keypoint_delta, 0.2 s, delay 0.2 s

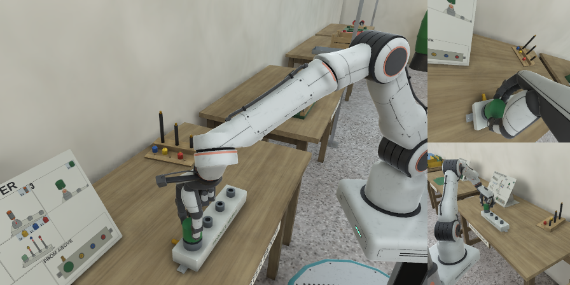R -52 584 617, 3 99 -15, -35 15 92, 46, tips 22 31 177, 34 99 178, 9 98 178, -14 61 79, -31 59 72. Base. Camera 697, 0 48 88, 100 -1 0

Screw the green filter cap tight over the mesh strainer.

R516502497425503524521498491t500525495i498488497m500490497r500500500l501500500 B500500500
